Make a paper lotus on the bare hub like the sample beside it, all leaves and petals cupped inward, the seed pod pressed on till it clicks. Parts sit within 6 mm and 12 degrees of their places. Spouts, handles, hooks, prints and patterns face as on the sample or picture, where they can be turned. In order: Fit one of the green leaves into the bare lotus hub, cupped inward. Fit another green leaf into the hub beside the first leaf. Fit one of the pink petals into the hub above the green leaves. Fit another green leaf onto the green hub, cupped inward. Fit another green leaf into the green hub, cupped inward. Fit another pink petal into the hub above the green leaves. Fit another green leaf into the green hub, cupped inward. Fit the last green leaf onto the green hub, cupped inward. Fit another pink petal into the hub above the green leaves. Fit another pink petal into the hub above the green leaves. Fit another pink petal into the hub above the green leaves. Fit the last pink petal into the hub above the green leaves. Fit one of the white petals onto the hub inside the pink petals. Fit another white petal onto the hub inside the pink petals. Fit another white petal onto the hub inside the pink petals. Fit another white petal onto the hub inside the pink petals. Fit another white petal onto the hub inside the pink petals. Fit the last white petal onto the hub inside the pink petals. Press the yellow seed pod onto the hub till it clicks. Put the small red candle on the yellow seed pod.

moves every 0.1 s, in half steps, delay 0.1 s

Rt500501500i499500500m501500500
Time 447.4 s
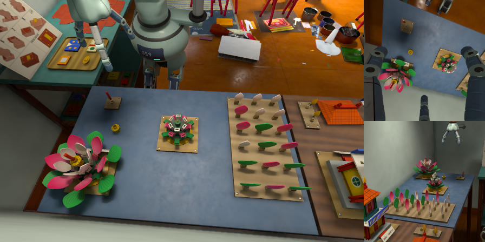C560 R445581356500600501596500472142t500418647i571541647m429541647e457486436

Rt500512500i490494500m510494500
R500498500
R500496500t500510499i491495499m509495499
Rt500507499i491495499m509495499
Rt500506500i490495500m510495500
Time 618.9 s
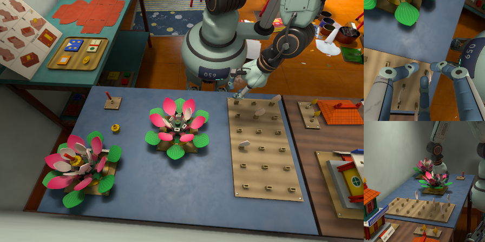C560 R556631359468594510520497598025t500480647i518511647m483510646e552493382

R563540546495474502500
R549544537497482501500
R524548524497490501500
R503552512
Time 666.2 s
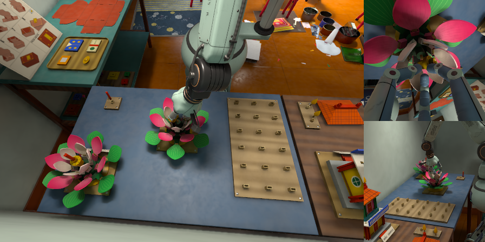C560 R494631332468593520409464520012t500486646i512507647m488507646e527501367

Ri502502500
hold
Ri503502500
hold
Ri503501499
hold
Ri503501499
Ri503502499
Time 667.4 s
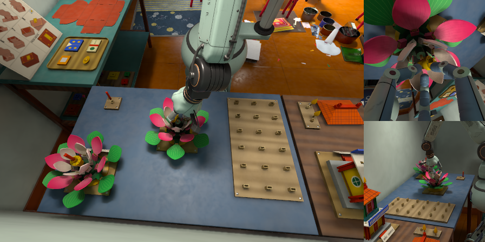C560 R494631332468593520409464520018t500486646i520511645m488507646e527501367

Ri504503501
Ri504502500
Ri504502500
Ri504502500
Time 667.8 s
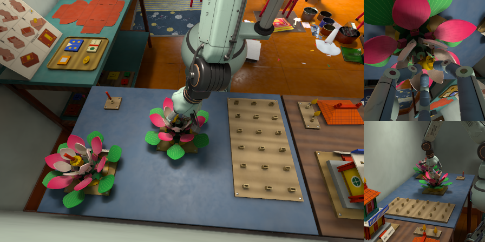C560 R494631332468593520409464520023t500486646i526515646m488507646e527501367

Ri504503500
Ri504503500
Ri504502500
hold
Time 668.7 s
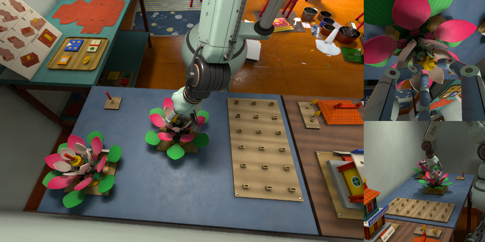C560 R494632332469593520408465520027t500486646i531518646m488507646e526502367

R497514503
R497512503
R497508503
R497506501
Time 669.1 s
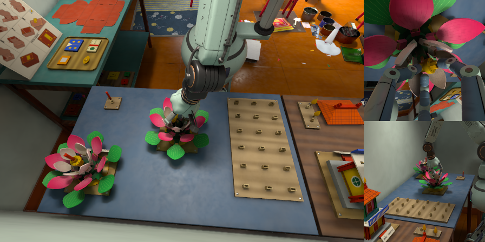C560 R493635333470593519408466520027t500486646i531518646m488507646e525503366

R498504499
hold
hold
hold
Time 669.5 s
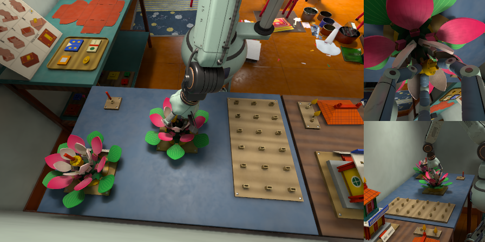C560 R492635333470593519408466520027t500486646i531518646m488507646e525503366

hold
Ri497499501
hold
hold
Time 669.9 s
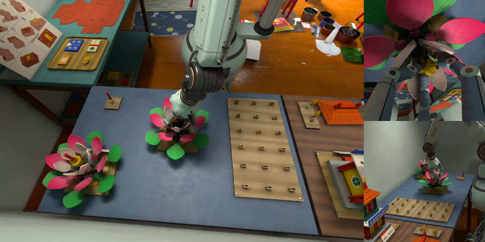C560 R493635333470593519408466520026t500486646i530517647m488507646e525503366

Ri496498500
Ri496498500
Ri496497499
Ri496497499
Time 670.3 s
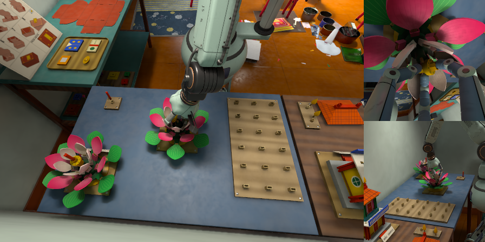C560 R492635333470593519408466520024t500486646i527516647m488507646e525503366

Ri496496499
hold
Ri496496499
Ri496495499
Ri495495498
hold
R500500500
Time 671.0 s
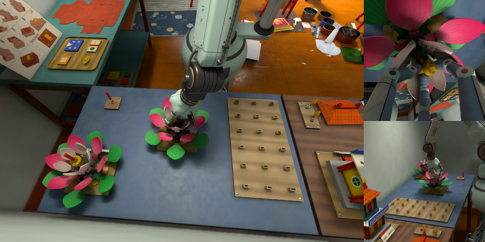C560 R492635333470593519408466520023t500486646i526515647m488507646e525503366

hold
R500498500
R502494501
R502492501
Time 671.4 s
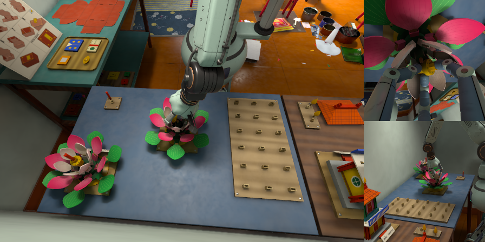C560 R492634333470593519408466520023t500485647i526514647m488507646e525503366

R502490501
R501488498i496496498
R501486498t500501500i497497499
Ri497497499
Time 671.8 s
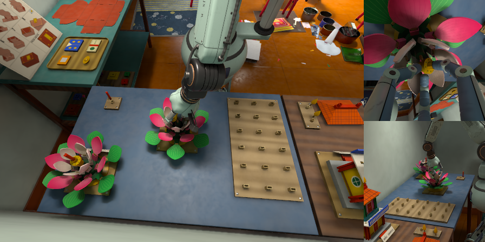C560 R493632333470593519408466520020t500485647i523511645m488507646e526501368

R500496500
hold
R500500500
hold
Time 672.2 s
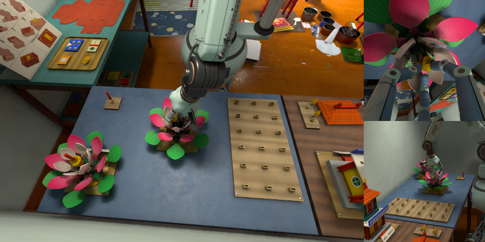C560 R493631333470593519408466520018t500486647i521509645m488507646e526501368

Rt500497500i503504501m497501500
Ri503506501
Rt500497500i503507501
Ri504504501
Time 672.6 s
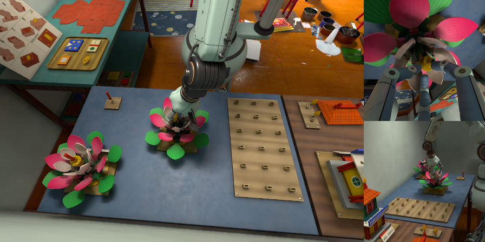C560 R493632333470593519408466520023t500484647i523513646m486508646e526501368

Ri505502501
Ri505502501
hold
hold
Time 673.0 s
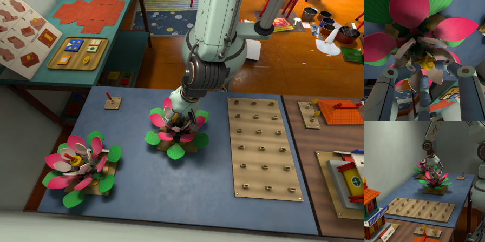C560 R493632333470593519408466520029t500483647i529517647m485508646e526501368

hold
Ri501500500
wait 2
R501506498493500506500
R501512498487500510500
R500514500489500506500
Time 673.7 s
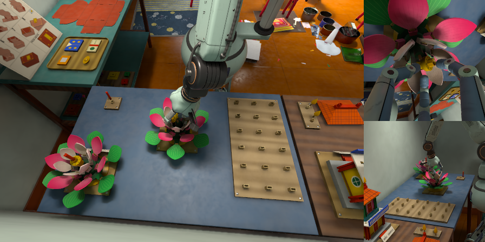C560 R493633332467593515409464522030t500483647i529517647m485508646e526501368

R497512501
R497512501
R497510501
R496506498
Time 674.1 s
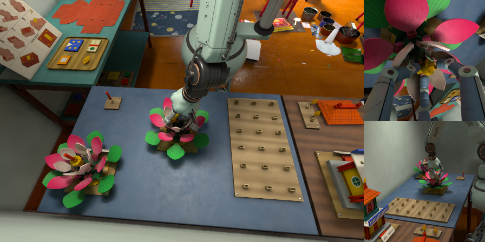C560 R492635333466593513409464523030t500483647i529517647m485508646e526502367

R495502498
hold
hold
hold
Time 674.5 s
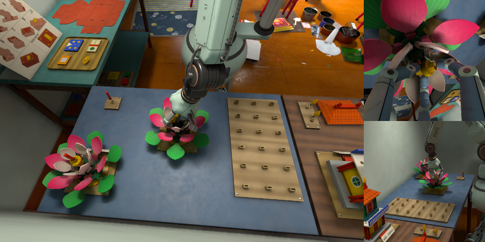C560 R491636332466593513409464522030t500483647i529517647m485508646e525502367

Rt500503500i497498501m502499500
Rt500504500
Rt500505500i497498501
Rt500505500i495498500m502499500
Rt500505499i495497500
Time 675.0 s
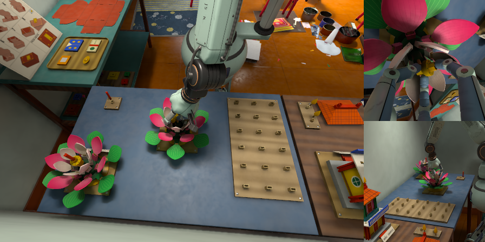C560 R492635332466593513409464522025t500485647i526515648m486508647e526502367

Rt500503498i495497499m503498499
Rt500501498i494496499
Rt500498498m504497498
Rt500498498i495496498
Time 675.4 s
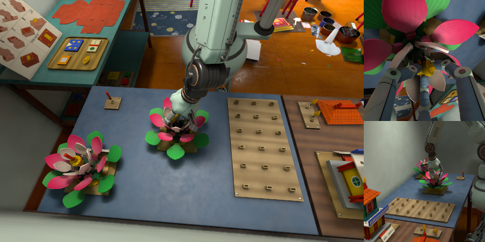C560 R492635332466593513409464522023t500485647i524514648m486508647e525502367

Rt500498498m504497497
hold
Rt500504501m500502500
Rt500503501m500504501
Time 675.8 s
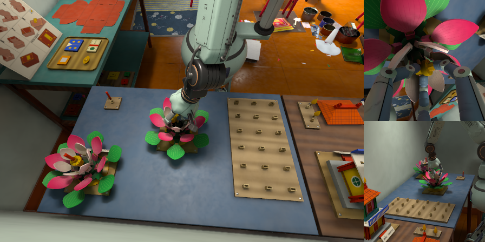C560 R491635332466593513409464523023t500482645i523513648m486506646e525502367

Rt500503501m501505501
R498500499t500504501m502505501
R498498499m503502501
R499494497m503498500
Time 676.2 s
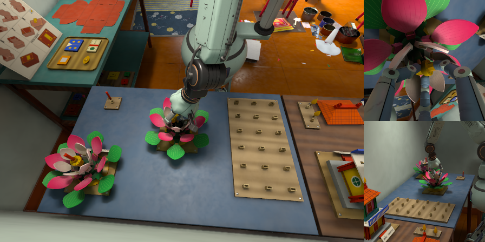C560 R491635332466593513409464522024t500484648i523513648m486512648e525502367

R499494497
R498492499
R500488500
R503486499
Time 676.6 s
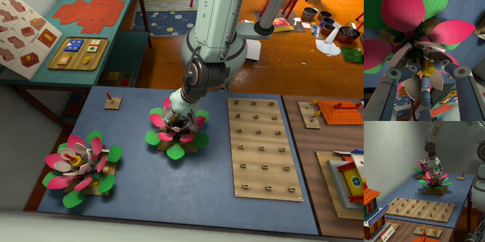C560 R491633332466593513409464523024t500485649i523513648m487511648e526501368

R502490501t500497499m498496499
R500496500m496496499
Rm495496499
Rt500500498m497498499
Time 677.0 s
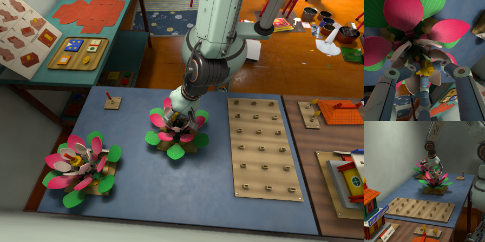C560 R491632332466593513409464522025t500481648i521512647m483507647e526500369

Rt500503497m502500499
R500498500t500506496i497498499m504501499
R503490499t500503500m505502499
R503478499m503501500
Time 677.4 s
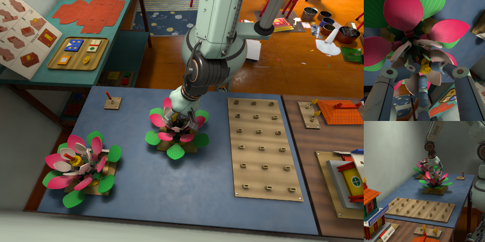C560 R492632332466593513409464522020t500485645i519510646m485507647e526500370

R505462498
R503450499501498498500
R489446506502494495500
R468448512502490490500
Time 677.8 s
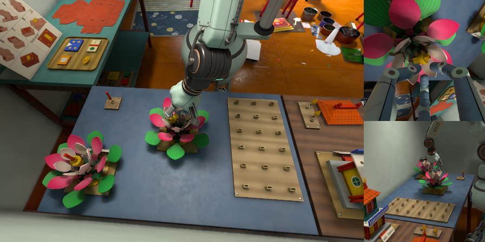C560 R491621332468594513408466520018t500485646i518510646m487508647e528495377

R448456518499486482500
R435466524494482475500
R430478526485480474500
R435494524480482476500
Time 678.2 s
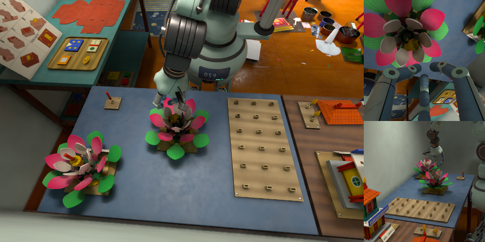C560 R479614336483598504402482510018t500485646i518510646m487508647e523491386

R440504521477484479500
R444510519472484479500
R451516517470486484500
R455522517466486487500
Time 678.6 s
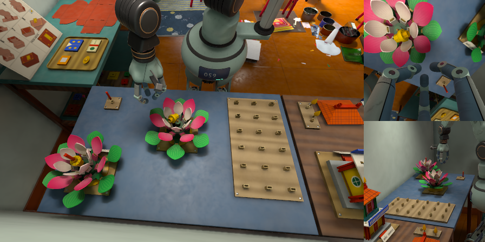C560 R469615339497599486400497503018t500485646i518510646m487508647e515492389

R462528516465488491500
R463530514463490494500
R467534514462490496500
R471536511462492501500
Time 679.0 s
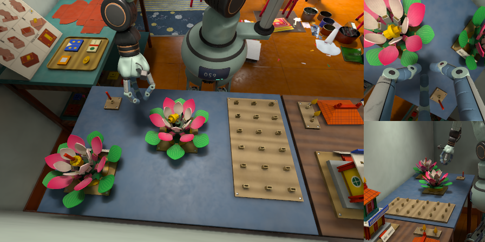C560 R460622343506590458400504494018t500485646i518510646m487508647e503495390

R474536508463494505500
R476540509461494509500
R479542508461496513500
R483544510462498516500
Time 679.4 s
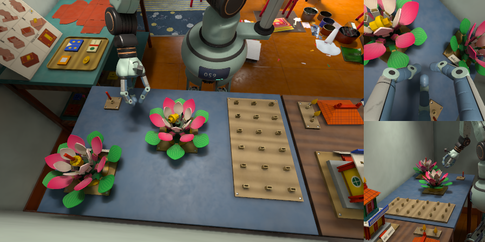C560 R455630344504576435401496490018t500485646i518510646m487508647e488504391

R485546509465498519500
R486548507470500524500
R489550504473502525500
R493554506474504528500
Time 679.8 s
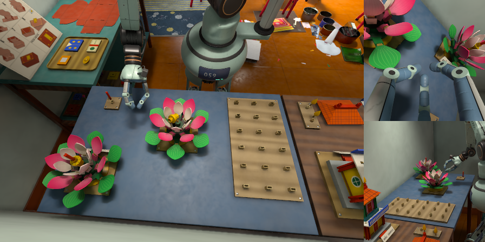C560 R452640345493558419403478493018t500485646i518510646m487508647e472518390

R496556505479504532500
R498560504484504532500
R501558503489504524500
R502552501495504515500
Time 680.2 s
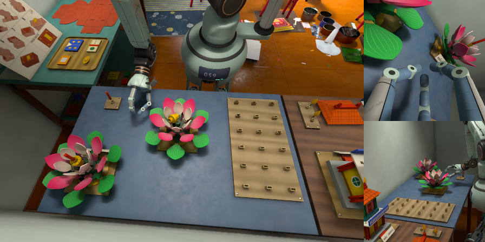C560 R451651346481546413409459499018t500485646i518510646m487508647e460538387

R502540501
R502528501
R500514500
hold
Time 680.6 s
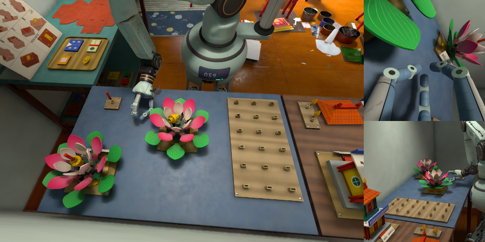C560 R451659346477544413411455501018t500485646i518510646m487508647e457546386

hold
hold
R500490500t500486501i507505501m488507500
R500476500t500482501i511507501m484509500
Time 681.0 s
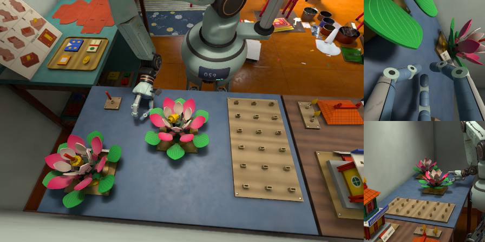C560 R451658346477544413411455501022t500482647i519511646m485509647e457545386

R495460496503498499500t500485500
R491446490504498495500
R485432485512496488500
R482424481521492483500t500499500
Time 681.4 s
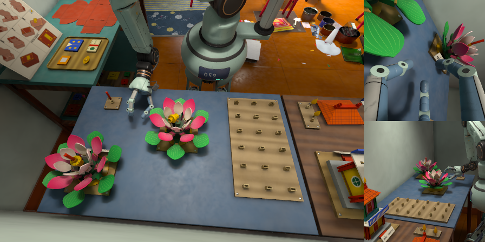C560 R449647344481549415409459497050t500467647i529516647m471516647e464530387

R484420482528492482500
R488418484534494482500
R492418488537496486500
R500422491538496488500
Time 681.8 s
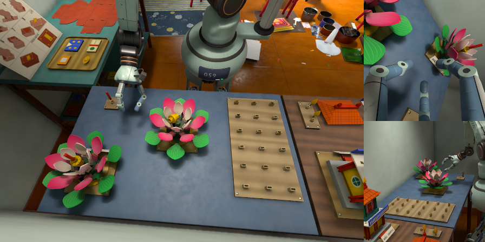C560 R447630341492569428405473485051t500467647i529517647m471517647e484506390

R504422495541498492500
R512424499541500496500
R523428502539502500500
R535434505539504502500
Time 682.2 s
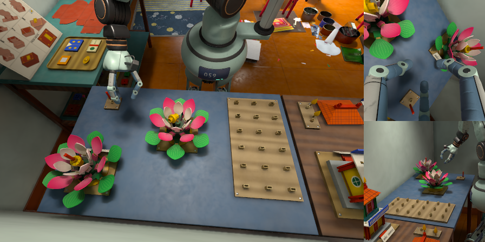C560 R450613341494588454404481477051t500467647i529517647m471517647e505493393

R551442509540504504500
R565452511540504509500
R579472509537506510500
R590492505534508513500
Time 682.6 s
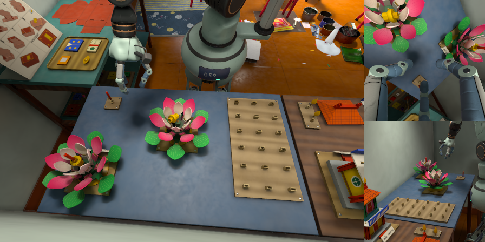C560 R465604344486597480405481476051t500467647i529517647m471517647e523487398

R593518493529508513500
R591538483526506511500
R581556470520506509500
R566566464513504506500
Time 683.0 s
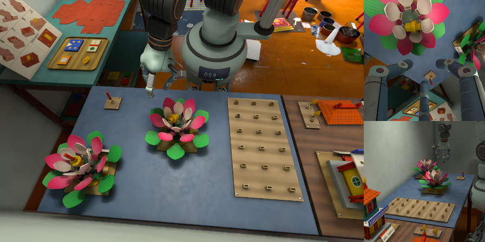C560 R481611341477597495406477476051t500467647i529517647m471517647e528487395

R546570466
R527564473
R513560486
R506558496
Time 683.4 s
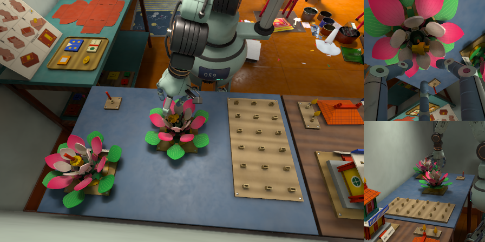C560 R488625335476597498406476476051t500467647i529517647m471517647e525493381

R503544499500500500500
R501530498
R500514500
hold
